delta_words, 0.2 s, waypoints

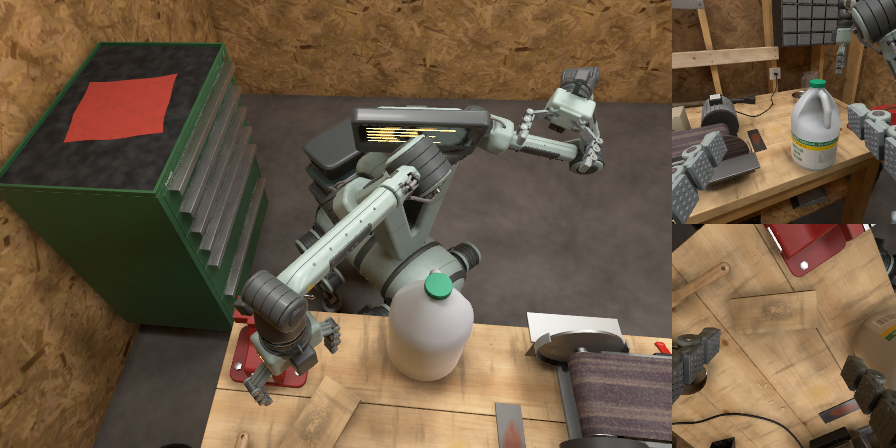R -97 705 240, 0 100 0, 78 0 63, 116. L 387 631 630, -47 7 -88, -87 -19 46, 116. Camera 1780, -4 80 60, 100 6 0

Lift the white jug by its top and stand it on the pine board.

hold
